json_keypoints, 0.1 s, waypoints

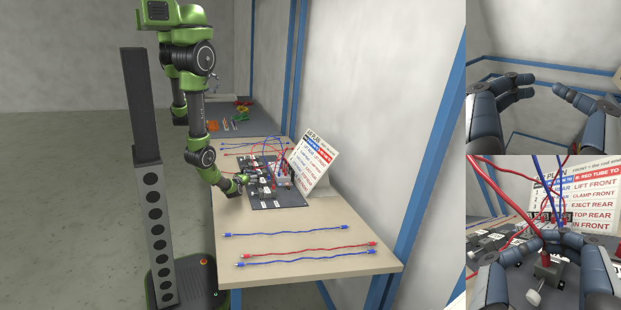R 469 12 102, 97 26 2, 26 -97 -1, 0, tips 0 -9 128, 12 6 130, -12 9 130. L 435 572 537, 97 -14 20, 20 -1 -98, 24, tips 0 21 129, 12 -20 130, -12 -20 130. Base. Camera -149 -1193 804, 33 85 -40, 93 -36 0
{"right": {"points": [353.2, -19.5, 99.0, 466.4, 21.5, 101.9, 471.6, 2.2, 101.7], "thumb": [0.0, -8.8, 128.5], "index": [11.5, 6.0, 130.0], "middle": [-11.5, 8.9, 130.1]}, "left": {"points": [319.0, 588.9, 513.3, 439.8, 572.3, 515.8, 431.0, 572.6, 558.7], "thumb": [0.0, 21.2, 129.5], "index": [11.5, -20.0, 130.3], "middle": [-11.5, -19.5, 130.4]}, "base": [0.0, 0.0, 0.000]}

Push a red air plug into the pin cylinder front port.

{"right": {"points": [340.2, -25.2, 100.3, 451.1, 24.5, 102.0, 461.0, -12.2, 101.6], "thumb": [0.0, -17.8, 129.5], "index": [11.5, 17.9, 130.6], "middle": [-11.5, 17.8, 131.0]}, "left": {"points": [348.2, 515.6, 504.9, 469.8, 513.4, 495.8, 465.3, 520.7, 538.7], "thumb": [0.0, 21.2, 129.4], "index": [11.5, -20.4, 130.2], "middle": [-11.5, -19.7, 130.2]}, "base": [0.3, -0.2, 0.001]}
